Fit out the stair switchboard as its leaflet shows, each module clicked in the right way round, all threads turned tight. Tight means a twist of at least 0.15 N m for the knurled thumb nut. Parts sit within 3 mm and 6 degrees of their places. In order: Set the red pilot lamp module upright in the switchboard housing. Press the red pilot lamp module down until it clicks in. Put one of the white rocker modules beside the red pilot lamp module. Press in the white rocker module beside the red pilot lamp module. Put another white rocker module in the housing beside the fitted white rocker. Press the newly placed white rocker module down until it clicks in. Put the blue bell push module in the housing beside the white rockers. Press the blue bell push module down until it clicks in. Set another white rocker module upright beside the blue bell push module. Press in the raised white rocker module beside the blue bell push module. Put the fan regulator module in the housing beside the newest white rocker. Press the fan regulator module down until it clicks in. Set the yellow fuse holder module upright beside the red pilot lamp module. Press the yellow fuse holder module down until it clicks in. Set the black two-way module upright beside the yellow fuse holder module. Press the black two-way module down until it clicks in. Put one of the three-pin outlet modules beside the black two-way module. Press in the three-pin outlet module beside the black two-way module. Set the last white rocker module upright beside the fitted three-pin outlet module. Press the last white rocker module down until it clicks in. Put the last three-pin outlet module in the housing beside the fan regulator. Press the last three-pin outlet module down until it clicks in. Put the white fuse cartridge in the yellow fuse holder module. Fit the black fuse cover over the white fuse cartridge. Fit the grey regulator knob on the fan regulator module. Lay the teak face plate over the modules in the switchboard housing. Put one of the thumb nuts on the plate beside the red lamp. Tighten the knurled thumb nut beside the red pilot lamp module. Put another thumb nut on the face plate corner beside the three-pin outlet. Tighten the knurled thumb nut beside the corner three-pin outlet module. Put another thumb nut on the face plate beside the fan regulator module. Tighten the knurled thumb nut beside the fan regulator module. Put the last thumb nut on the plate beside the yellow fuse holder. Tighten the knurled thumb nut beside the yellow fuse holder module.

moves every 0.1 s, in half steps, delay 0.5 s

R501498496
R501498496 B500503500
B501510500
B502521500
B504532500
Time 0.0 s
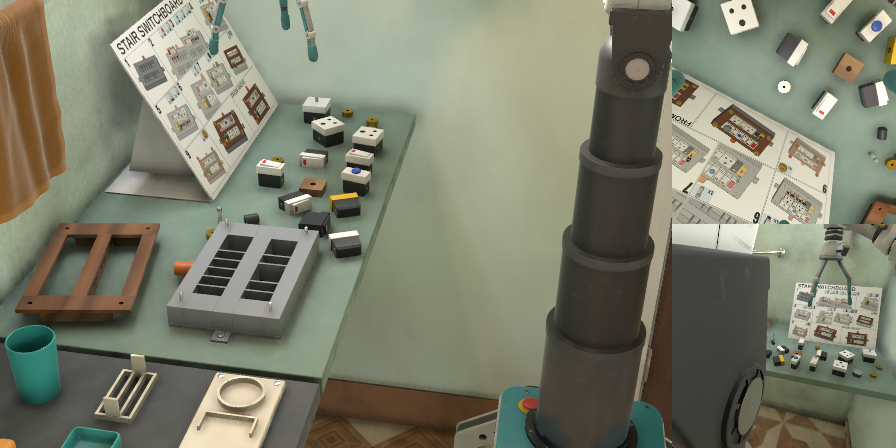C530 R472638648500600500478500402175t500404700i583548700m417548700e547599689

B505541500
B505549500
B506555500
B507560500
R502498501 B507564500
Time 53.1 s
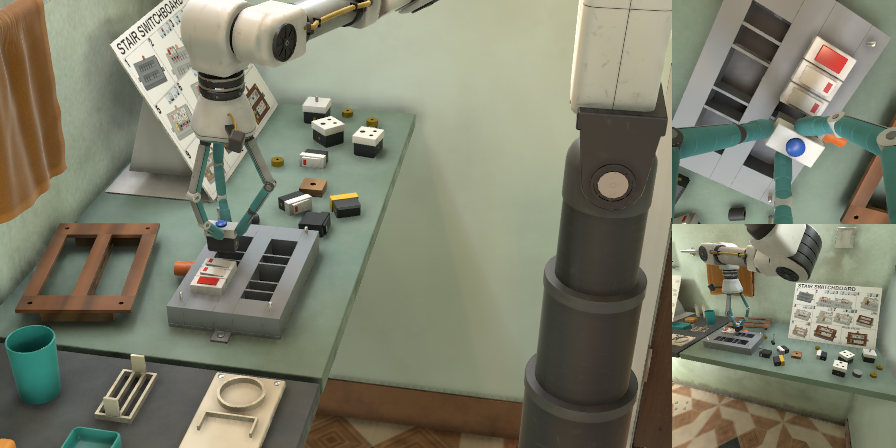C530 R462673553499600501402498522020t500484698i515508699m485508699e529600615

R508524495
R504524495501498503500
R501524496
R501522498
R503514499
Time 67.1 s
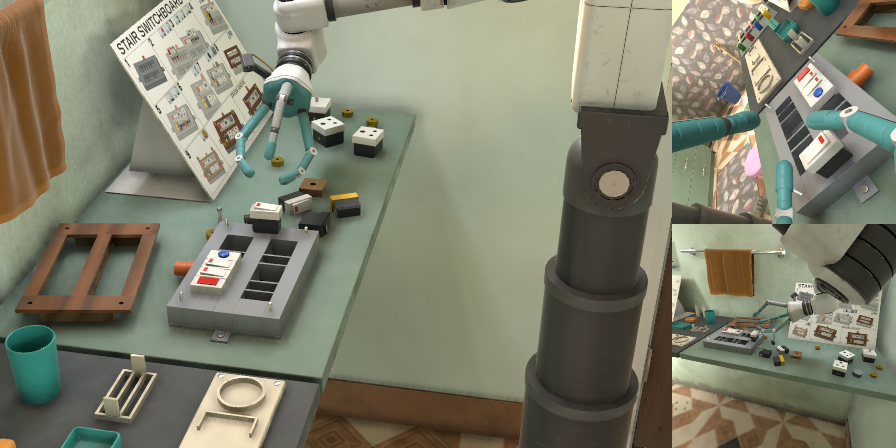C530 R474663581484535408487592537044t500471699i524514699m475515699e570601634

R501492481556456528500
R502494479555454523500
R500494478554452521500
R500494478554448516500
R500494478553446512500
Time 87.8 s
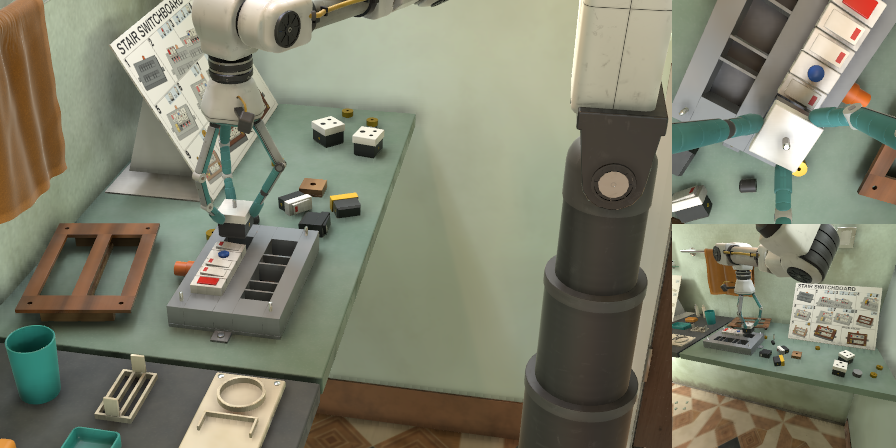C530 R463672566498600500402498520044t500475697i527514699m474514699e537600622

R501518498
hold
hold
hold
hold
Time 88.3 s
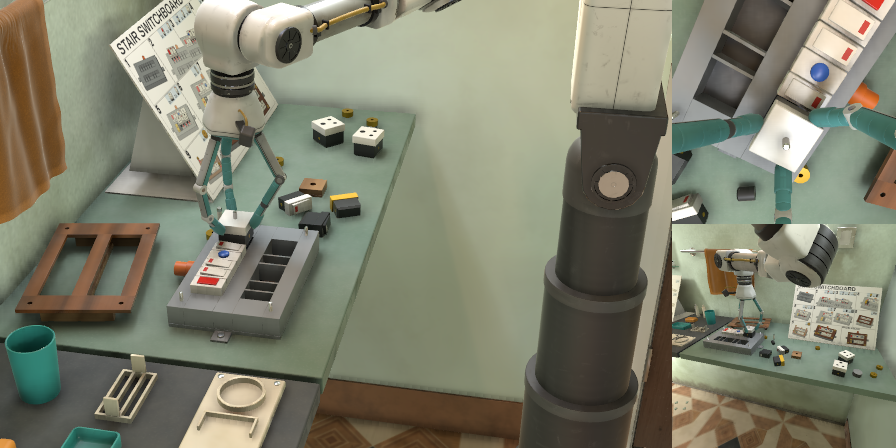C530 R463678567497600501402497521044t500475698i527514699m474514699e538602621

hold
hold
R499500502
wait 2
R502500501t500508498i478493494m523492493
Rt500503499i490497498m510497498
Rt500499500i500500501m499500500
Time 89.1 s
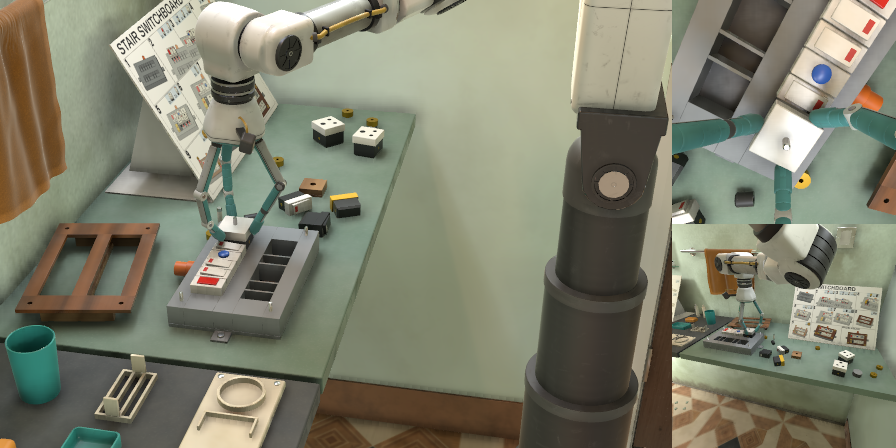C530 R463680567497600501402497521044t500475698i527515699m474514699e539603620

Rt500499500i501501500m499501500
Rt500498500i501501500m498501500
R501500498t500498500i501502500
Rt500495500i503503500m497502500
Rt500492501i505505500m496503500
Rt500493501i506506500m496503500
Rt500495501i505506501
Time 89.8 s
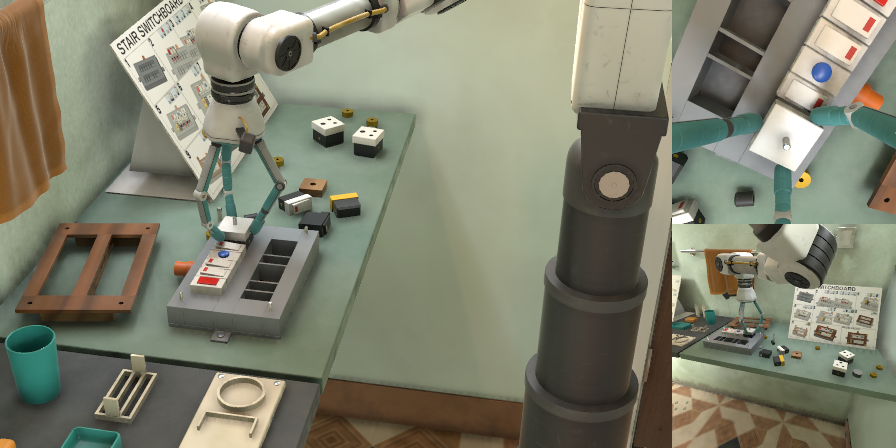C530 R463680567497600501402497521048t500473698i529515699m472515699e539603621

Ri504505501
hold
Ri503504501
Ri498498500
Ri496496500
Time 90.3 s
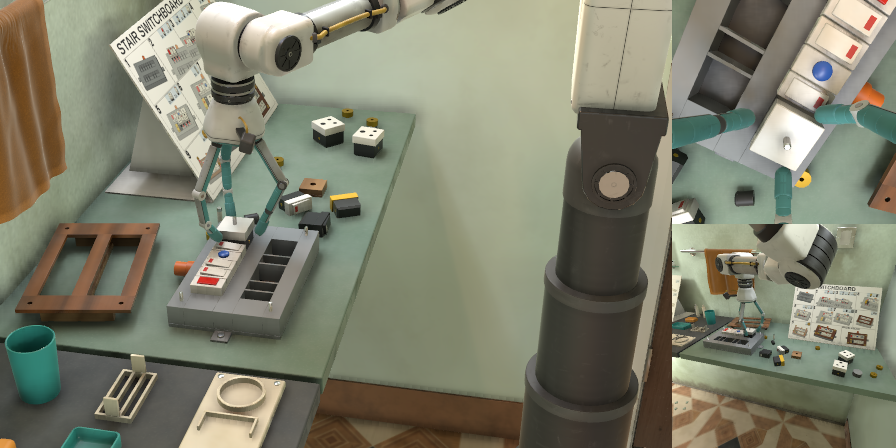C530 R463680567497600501402497521060t500465699i533518698m468518699e539603621

hold
hold
hold
hold
R501490498501500496500
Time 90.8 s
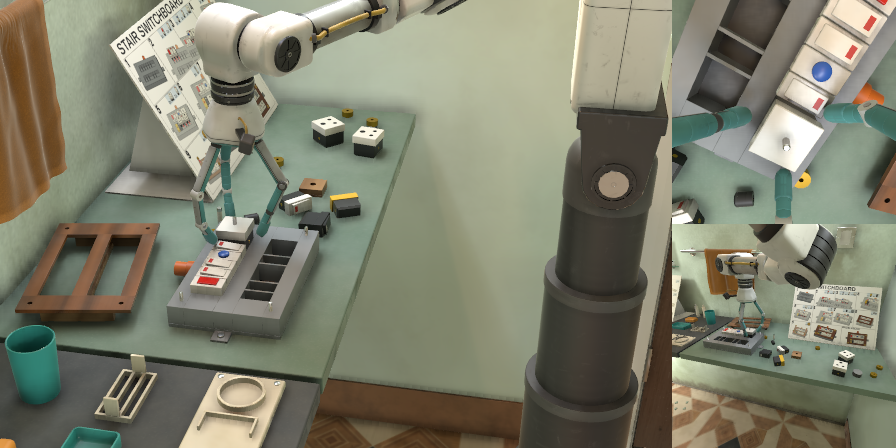C530 R462681567497600501402497521066t500463699i537523700m467518699e539603620

R501478498500500494500
R501470498498500493500
R501468498t500501500i499499500m501500500
R501476498t500506500i494496500m506497500
R499486497t500511500i490494500m510495500
Rt500511500i489494500m510494500
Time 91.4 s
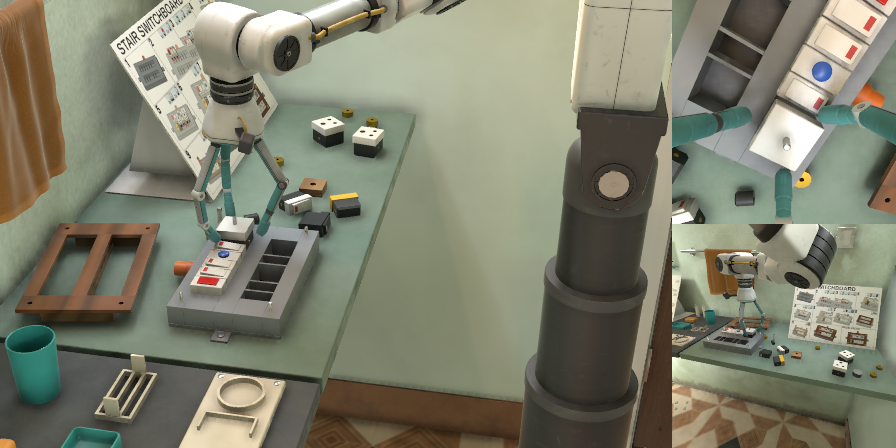C530 R463680567498600501402498521063t500463699i533520700m467518699e539603620

Rt500511500i489494500m510494500
Rt500501500i497499499m502499500
Rt500507498i490494497m509495497
R501498496t500503500i497498500m502499500
Rt500503501m502499501
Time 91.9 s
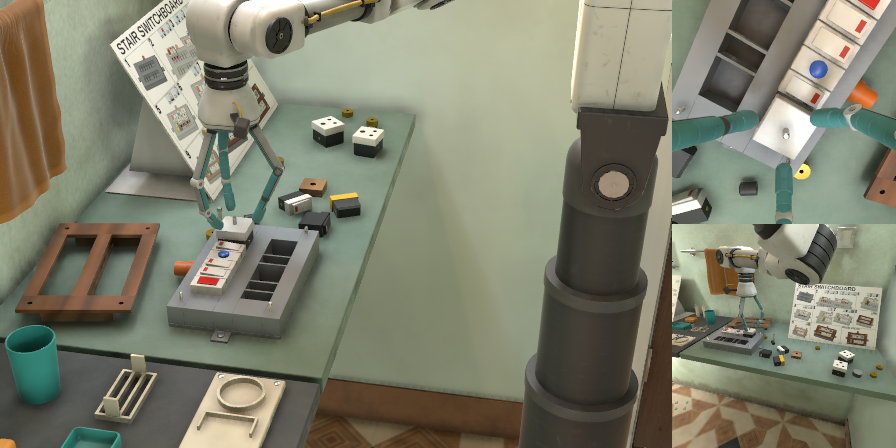C530 R462675567500600500402500521045t500471699i526514700m475515699e537601620

R501510498t500498501
R501522498t500507498i490494497m510494497
R503532499t500501500i499499500m502499500
R503532499t500507498i492495497m508495497
R503534499t500497502i507504502m494503502
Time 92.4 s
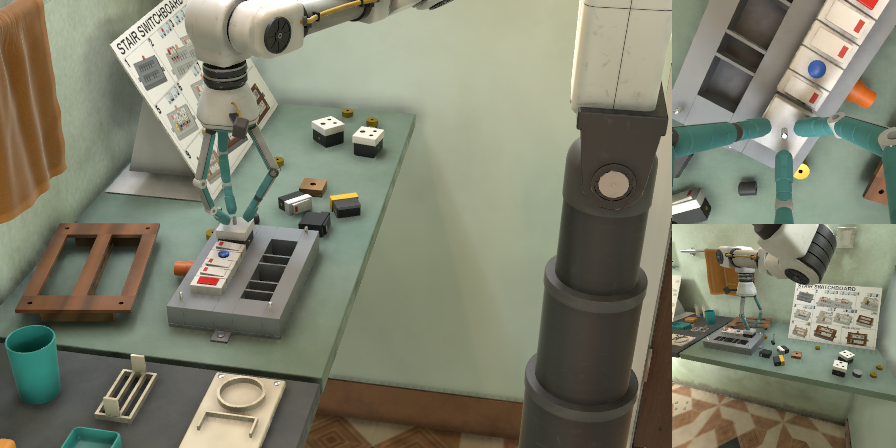C530 R462675567500600500402500521023t500481698i515508699m484509698e536601620

R503532499i508505503m494504503
R503532499t500496503i510507504m492505504
Rt500495502i509506503m492505503
Rt500494503m492505503
Rt500493503i509506503m491506503
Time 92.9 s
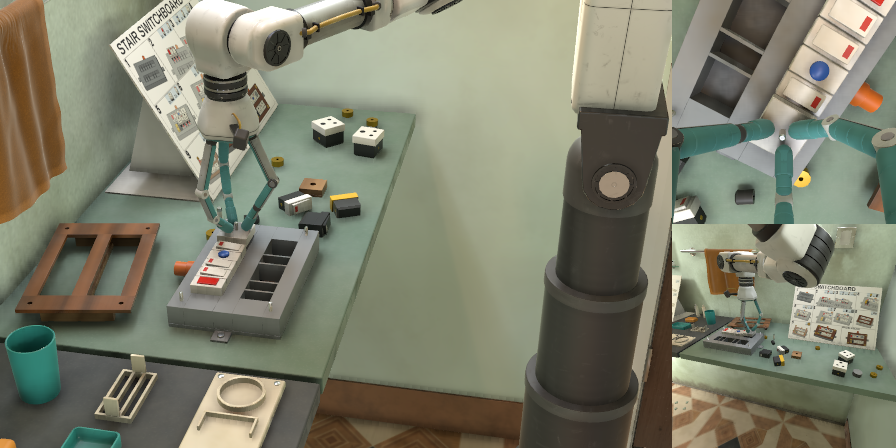C530 R462680567500600500402500521013t500485698i510505697m489506697e537602619

Rm491506503
Rt500492503m491506503
R504512500t500492503i508506503m491506503
R504496500t500491503m491506503
R510480506501492498500t500486503i512508503m487508503
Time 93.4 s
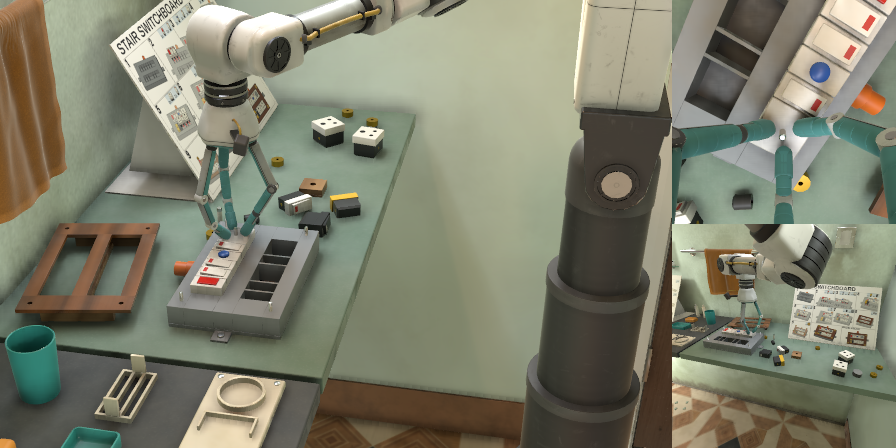C530 R462681567500600500402500521018t500485699i514508698m487507698e537603619

R526472523502470501500t500480502i516510502m483510502
R540472541502444501500t500484499i515509499m486508499e533458553
R558482561500420500500t500490498i508504498m492504498
R566492573500404500500t500498498i502500498m499500498
R572498581501396498500i498498499
R574498582501392498500
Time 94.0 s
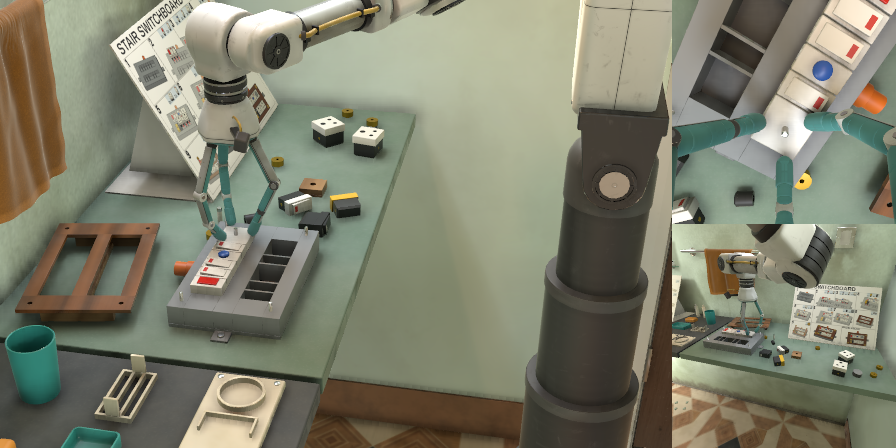C530 R463680568501600500402501519044t500473702i524515702m475515702e537603619

R574498582501392498500
R572498581499392497500
R572500581501392498500
R572500581501390498500
R572500581500390500500
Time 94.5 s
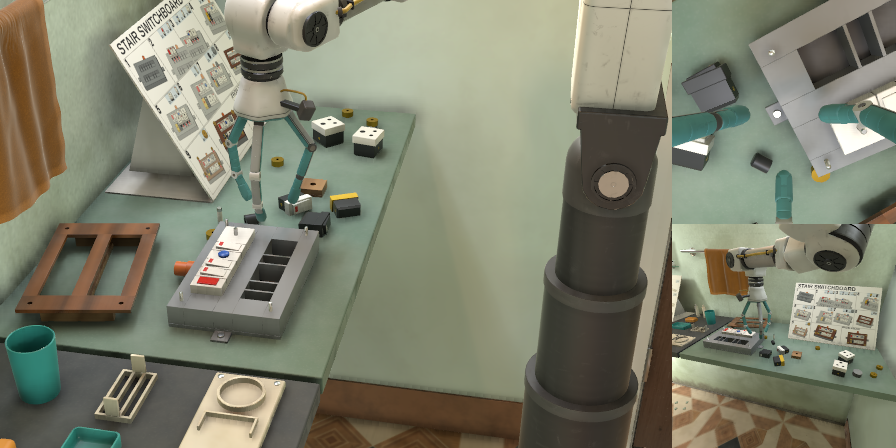C530 R475677583500600501410500457065t500461700i534520700m466520700e548593632

R569498576500396500500
R562498569500408500500
R549498551501428498500
R529498530501458498500
hold
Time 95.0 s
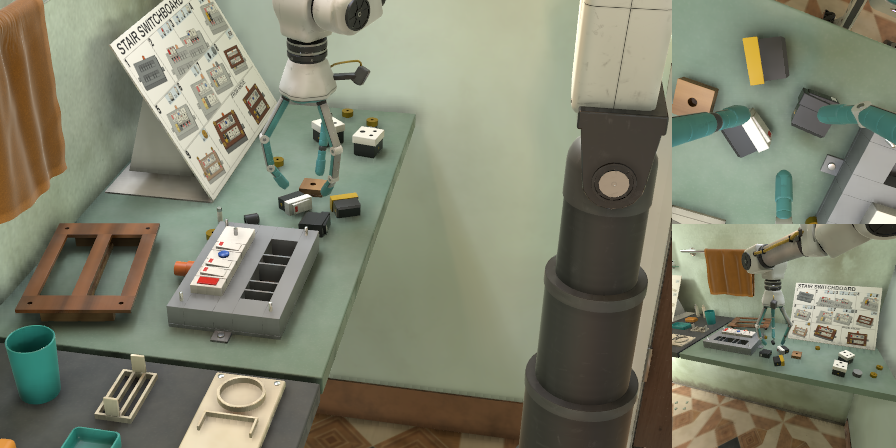C530 R489678599500600501462501407064t500461700i533519699m466519699e565581643

hold
R501498496500498500500
hold
hold
R501516496
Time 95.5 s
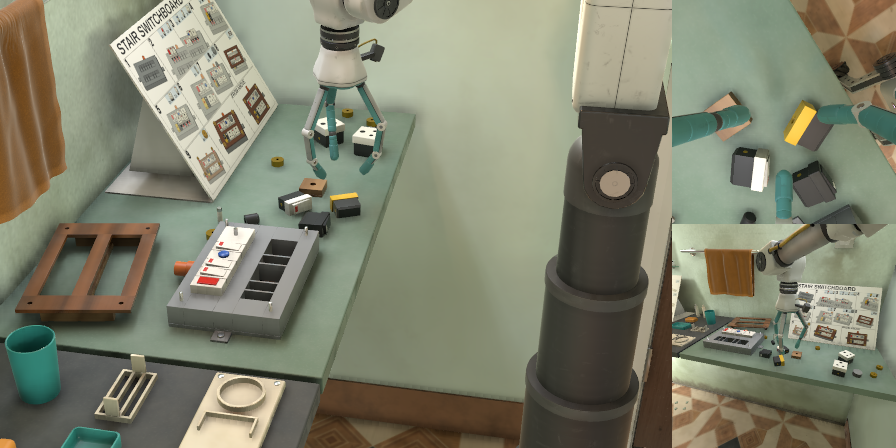C530 R501678613500600500524500403064t500461700i533519699m466519699e578571648

R501534496
R501548496
R501550498
R501552496
R501548496e490518494
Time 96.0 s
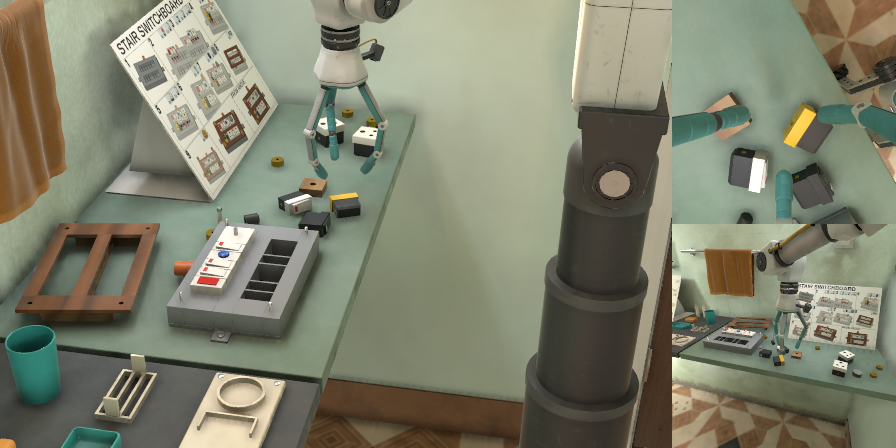C530 R501678613500600500526500403064t500461700i533519699m466519699e578571648

R501532496e493508497
hold
R501502498
Rt500503500i498499500m502499500
Rt500505500i496497500m504498500
